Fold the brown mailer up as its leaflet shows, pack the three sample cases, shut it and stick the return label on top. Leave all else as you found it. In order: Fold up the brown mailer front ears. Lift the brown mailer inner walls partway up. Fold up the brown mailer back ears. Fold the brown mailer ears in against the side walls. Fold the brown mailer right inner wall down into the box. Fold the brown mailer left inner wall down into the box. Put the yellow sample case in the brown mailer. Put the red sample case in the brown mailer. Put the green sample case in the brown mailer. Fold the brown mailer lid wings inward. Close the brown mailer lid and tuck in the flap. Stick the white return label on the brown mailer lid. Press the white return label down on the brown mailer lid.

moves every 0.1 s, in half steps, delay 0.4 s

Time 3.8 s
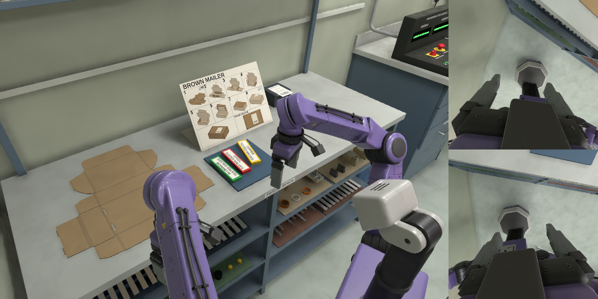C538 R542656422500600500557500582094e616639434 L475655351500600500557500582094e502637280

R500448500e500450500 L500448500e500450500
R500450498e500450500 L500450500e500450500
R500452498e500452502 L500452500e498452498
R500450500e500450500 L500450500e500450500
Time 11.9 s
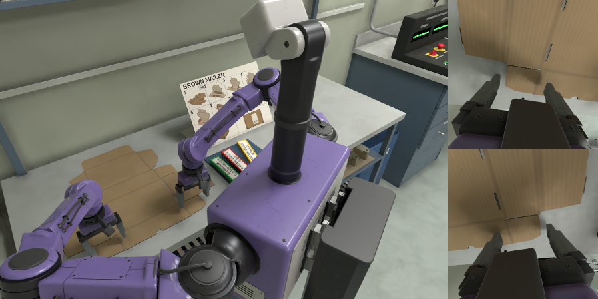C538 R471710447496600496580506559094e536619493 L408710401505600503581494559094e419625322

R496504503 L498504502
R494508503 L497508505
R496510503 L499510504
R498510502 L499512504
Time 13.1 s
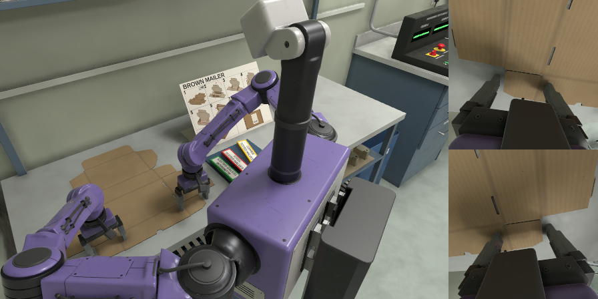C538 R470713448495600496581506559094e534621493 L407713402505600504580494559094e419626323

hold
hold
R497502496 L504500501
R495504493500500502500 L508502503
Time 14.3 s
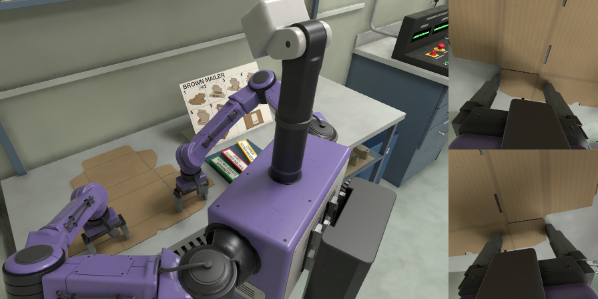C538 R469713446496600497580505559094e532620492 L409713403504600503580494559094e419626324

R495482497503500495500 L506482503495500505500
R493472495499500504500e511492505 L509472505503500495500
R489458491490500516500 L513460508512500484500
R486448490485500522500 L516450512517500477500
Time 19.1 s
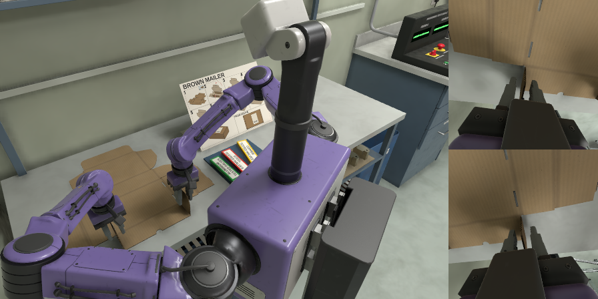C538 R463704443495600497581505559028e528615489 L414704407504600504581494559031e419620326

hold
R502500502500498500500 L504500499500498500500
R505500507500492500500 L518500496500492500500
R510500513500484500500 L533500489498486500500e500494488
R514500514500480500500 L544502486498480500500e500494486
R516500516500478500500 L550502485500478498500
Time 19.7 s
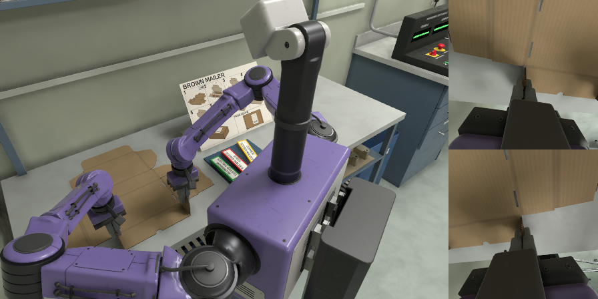C538 R463704443495600497580505559006e528615489 L414704407504600504580494559007e419620326

R514500516500478500500e524512513 L550502485500478498500
R512500516500478500500 L550502485500478498500
R512502516500478500500 L548502485500478498500
R512502516500478500500 L548502485500478498500
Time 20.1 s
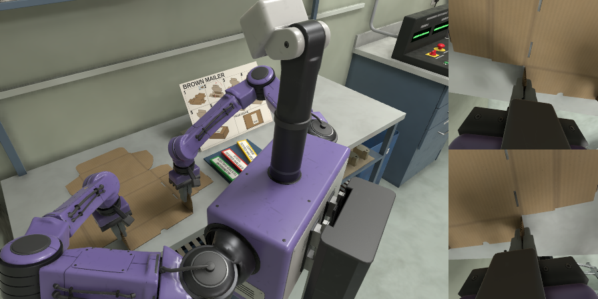C538 R465704445496600496575505566006e530616490 L419704405503600504575495566007e419619325

R514502516500478500500 L548502485500478498500
R514502516500480500500 L546502485500480498500
R510502513500486500500 L533502489500486498500
R505502505500492500523 L517502494500494498523
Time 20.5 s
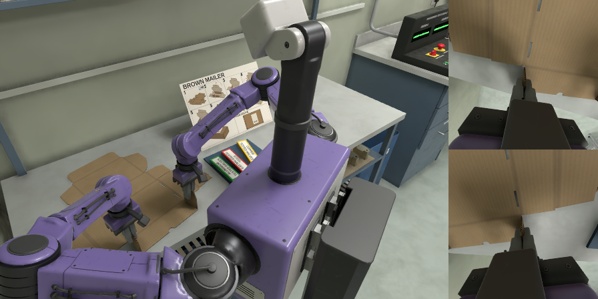C538 R468704448497600496563506577006e535618493 L429704402503600505563495577007e420616322

hold
L500500500
Le498508498
R495498505500502500507 L495498505500500500507
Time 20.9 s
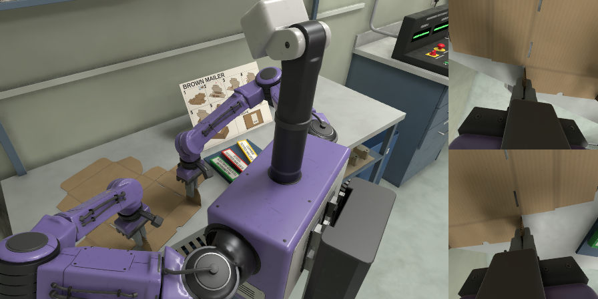C538 R470704450497600495555506583020e538618494 L435704400502600505556495583018e420614322

R467498527e490508497 L463500521
R439500553500500500517e477514493 L426500537500500500517
R437502583e488518498 L399502526
R456504603500500502520e505514503 L389506499500500500520
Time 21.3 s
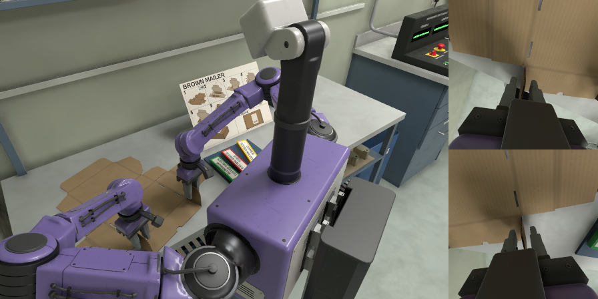C538 R469704450497600495555506583036e537618494 L435704400503600505556494583037e420615322

R488508615e530516512 L390506467
R510506618500500502520e545518516 L397506444502500500520
R522506618 L398506433
R522508612 L404508437
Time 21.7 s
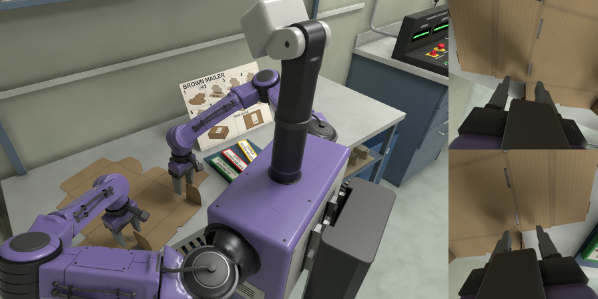C538 R460705461497600495555506583067e535620493 L423705404503600504556494583068e420617324

R515508579 L433508457
R506504540 L467506478
hold
hold
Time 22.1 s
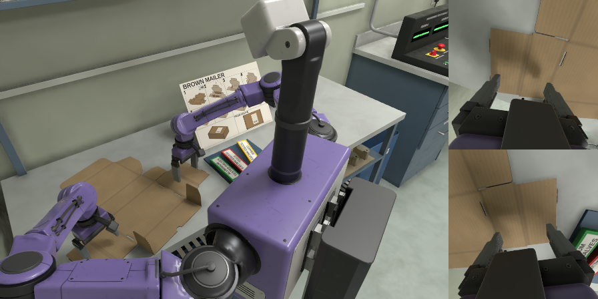C538 R462706481496600494555507583094e541623495 L404706395504600505556493583094e420620317

hold
R500500500
hold
R500510500 L500508502
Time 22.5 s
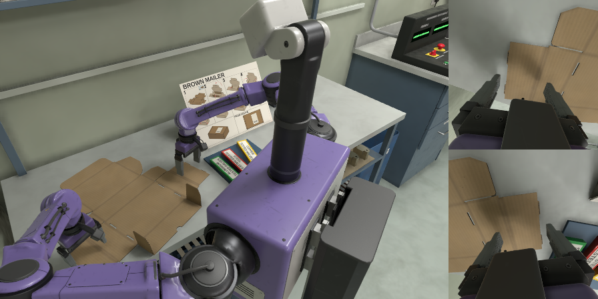C538 R463707489496600495555506583094e544624496 L397707391504600505556493583094e420621314

R502526498 L500524502
R502536498 L500536500
R502536498 L500536500e498524502
R499526496 L503526504e499518504
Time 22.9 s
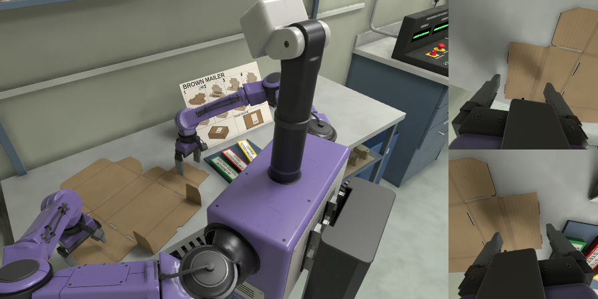C538 R463707489496600495555506583094e544623496 L397707391504600505556494583094e420621314

R497512492 L505512505
R495504491 L507504509
R492504487 L508502513
R492504489 L508502513
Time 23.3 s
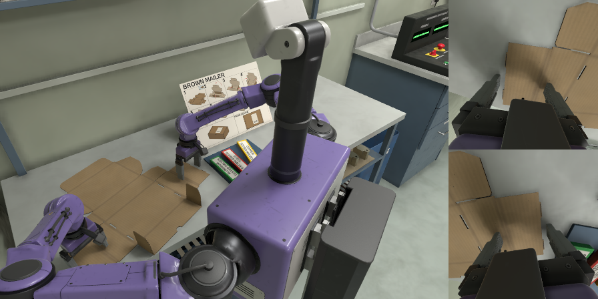C538 R463713489497600495555506583094e543626496 L397713391504600505556494583094e419624315

R493504491
R495502493500502500500 L503500504498500500500
R495500495506502497500e490502497 L500498502495500505500
R497496494509500495500 L500496502489500508500
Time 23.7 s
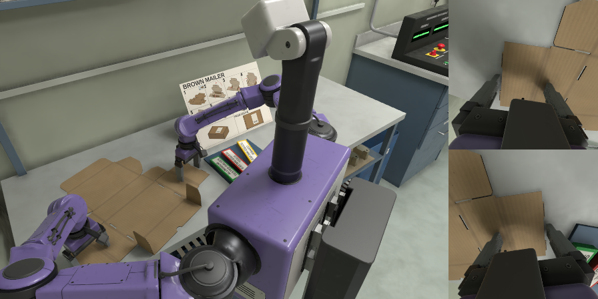C538 R463713487497600496555505583094e541626495 L399713393503600505556494583094e419624317

R497494496513500492500 L503494504487500510500
R497486494 L503486506491500507500
R495476495502500500500 L505474507498502502500
R492464489493500505500 L507462509507500495500
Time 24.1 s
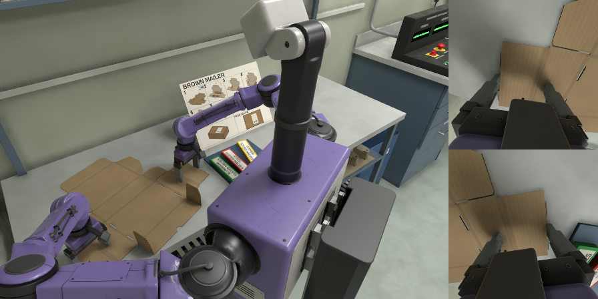C538 R462713487499600499556502583094e540625495 L399713393502600502556497583094e419624318

R490454483487498508500 L510454515513500492500e503490475
R487448478485498510500 L515450520515500490500e503492475
R484448472487500510500 L518450526513502490500e502492486
R479456469489500508500 L520456529511500492500
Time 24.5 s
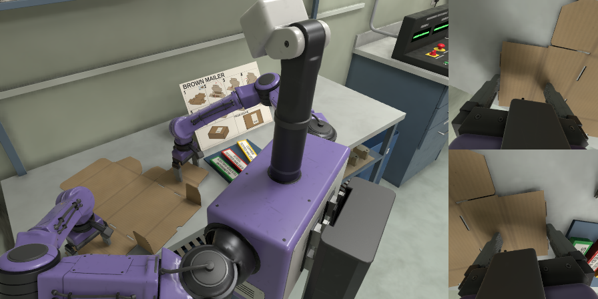C538 R462710487502600503556496583094e538624494 L399710393498600497556504583094e419621321

R477464465 L523464535
R475474463 L525474537
R474480461e479496493 L526480539
R477488467 L523490533
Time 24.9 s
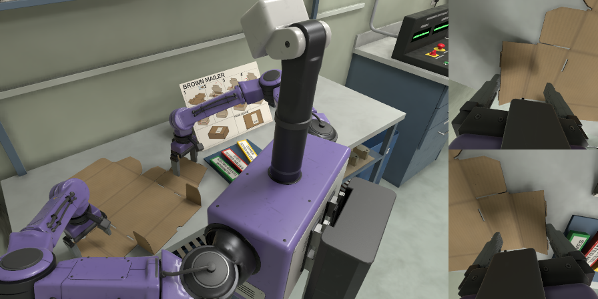C538 R460701483497600496556505583094e541620495 L401701397503600504556495583094e420618318

R485498478
R498504498 L500502502
R513506520 L487504480
R521502535 L473502465
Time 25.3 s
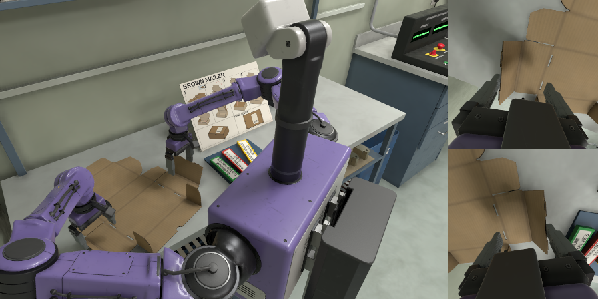C538 R456696478496600496556506583094e538618494 L405696402503600505556494583094e420616320

R522492543 L466494462e501508464
R500488546 L457488484e500508486
R460490548 L442490518e496512531
R424496547 L427496553e496514571
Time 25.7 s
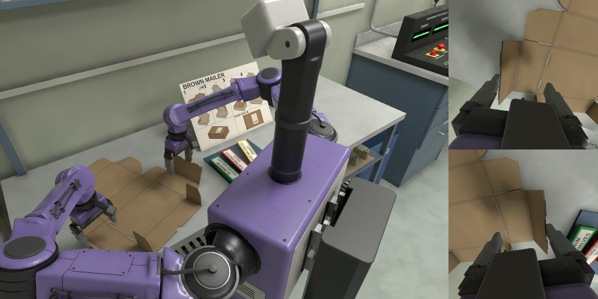C538 R457696479496600495556506583094e538618494 L404696401503600505556494583094e420615321

R404500548 L419502570e499522591
R403510540 L426510577
R406522521 L444522578
R419540495 L472538577
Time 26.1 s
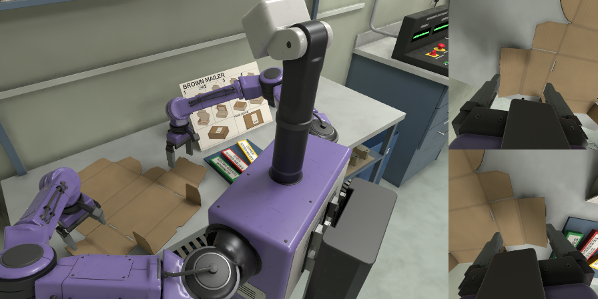C538 R453694488496600494556508583094e536619493 L394694401504600506556493583094e420618322

R433558471 L502558570
R455558464504500501500e450540462 L518558556e513528547
R476538475 L515538532e509526533
L508514513498500502500
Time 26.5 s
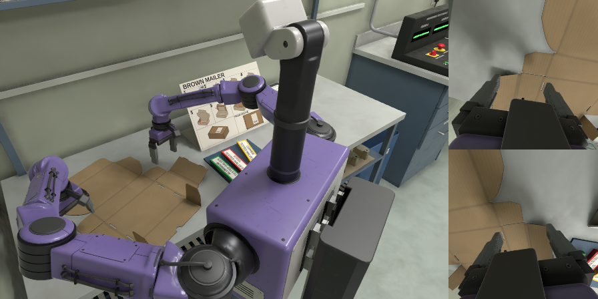C538 R436698493496600493556508583094e519624485 L383698415505600506556493583094e421623341

R499502496
R500498498500500500500
L500500500
hold
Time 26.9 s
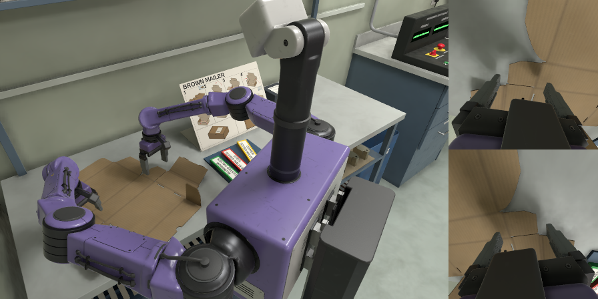C538 R430706488496600495556507583094e513629480 L385705422504600506556493583094e423628348

hold
R498520498 L500520502
R495538497 L501536504
R495546497 L501544504
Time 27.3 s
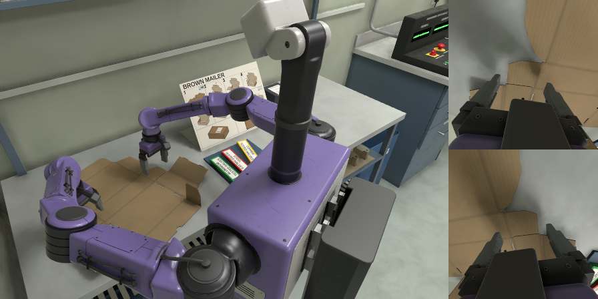C538 R430705488496600495556506583094e513630480 L386705422504600505556494583094e424628349

R496536499 L499538504
R497522496 L501522506
R495508491 L507508509
R492502487 L510502511
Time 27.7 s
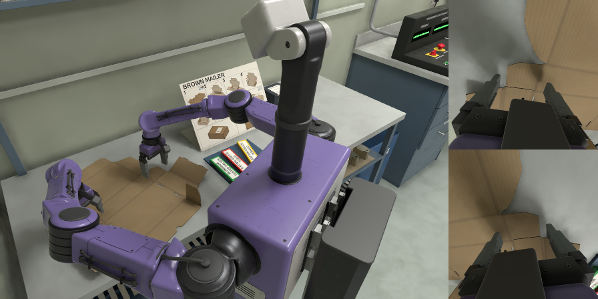C538 R430709488496600495556506583094e512632479 L386709423504600505556494583094e424630350

R492502485 L508502511
R492502489
L503500506
R495500497504500497500 L503498504496502503500
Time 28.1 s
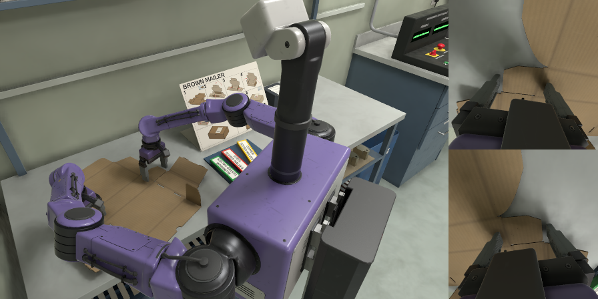C538 R429713487497600495556506583094e510634478 L386713424504600505556494583094e425633352

R498498498509500495500 L503496504491502507500
R497494496513500492500 L503494504487500510500
R497490496513500492500 L503492504487500510500
R497480494506500497500 L503482506495500505500
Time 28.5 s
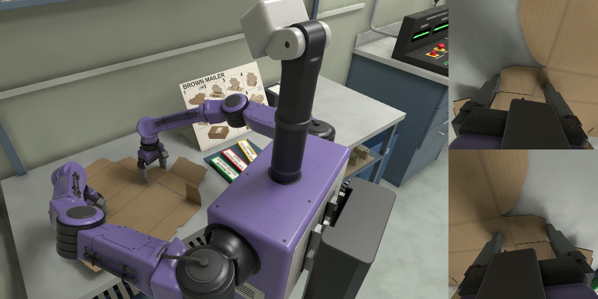C538 R428713486497600496556505583094e509634476 L387713425503600504556495583094e426633354

R495470493496500503500 L505470507504500497500
R492458487485500510500 L508458511515500490500
R490450483476500515500 L510450515524500485500e478484459
R487446478471500520500 L513446518529500480500e479488452
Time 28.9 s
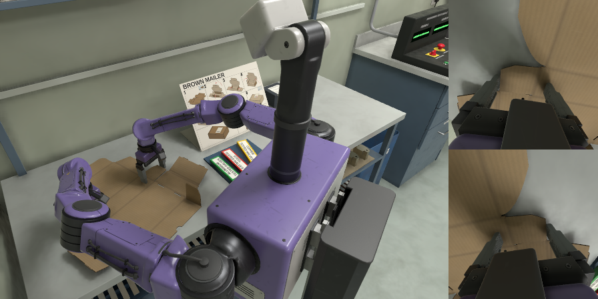C538 R428712486502600503556496583094e507633474 L387712425498600497556504583094e427632357

R484446474467500523500 L517446522533500477500e480494454
R482452470465498523500e530504528 L520452528533500477500e482498460
R481462468465498523496 L520462529535500477496
R479474467465500523500 L521474531535500475500
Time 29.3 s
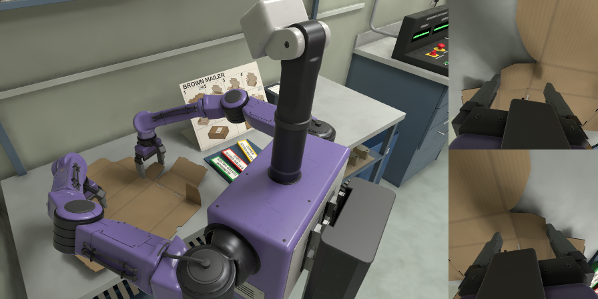C538 R427704484495600493556509582094e510629478 L388704427505600508556491583094e424628351

R477486465465500521481 L523486533533500475481
R475504463470500516500 L523502537528500480500
R475526463477500511479 L524524539518500485480
R472542459 L526542541511500488500
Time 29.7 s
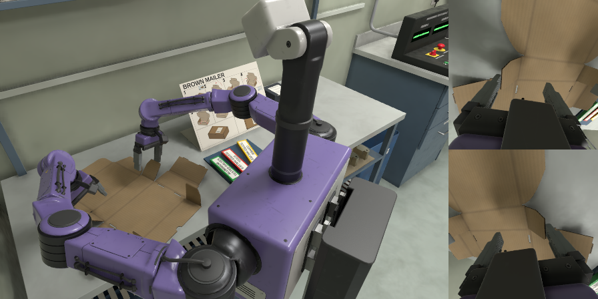C538 R425696481483596476553529580091e515629482 L390696430516596525554471579091e422627346

R474554461492500503484 L523554537505500493484
R477570465 L523570535
R469550466496500503494 L520552540502500498494
R480542471 L520542529502500500500
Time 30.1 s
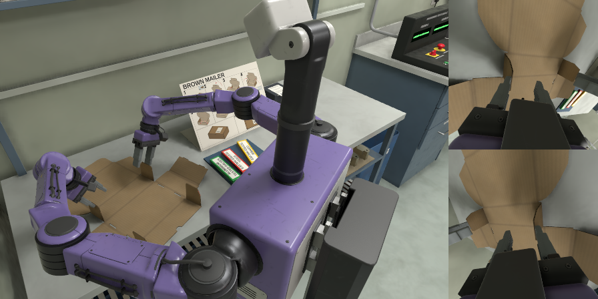C538 R421692475474589463549545574049e516631483 L394692436524589538550455574050e422629344

R488540473 L519538522
R492536483e488526484 L512534514
R493530491 L505530509
R495520497 L503520506
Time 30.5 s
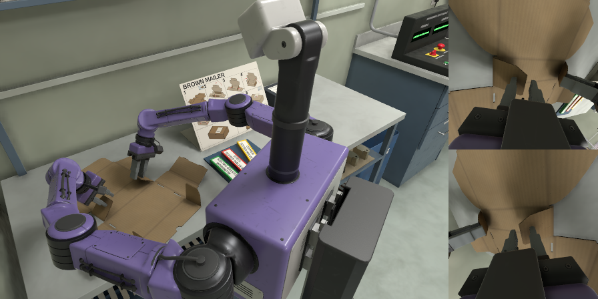C538 R416703469474588461549547573028e513635480 L398703442527588538549453573029e424634349

R500504500 L500504500
R507482507507500495500 L495480491493500505500e497486494
R513458518513500490500 L487458482487500510500e490470489
R523444537522502485500 L475444465478500515500
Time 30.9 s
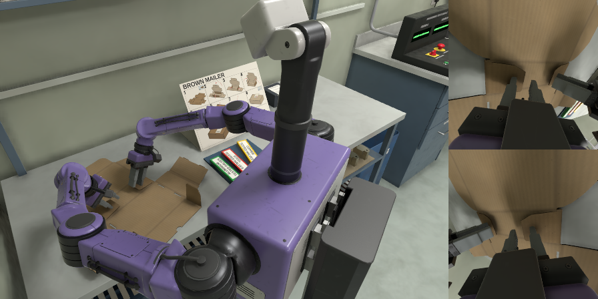C538 R414709466473588461549547573027e510640476 L400709445527588539549453573029e426638353

R533446550528502482500 L467446450472500518500
R543466561531500479500 L461464439469500521500
R543484565531500479500 L457484435469500521500
R531498548522500485500 L467498452478500515500
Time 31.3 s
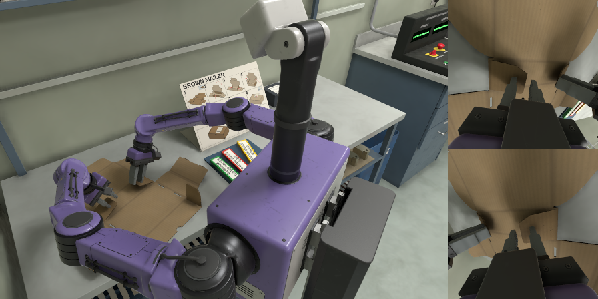C538 R416703469478592467551540576027e510635478 L398703442522592533552460576029e425634351

R515500524 L483502476
hold
L500500498498500500500
hold
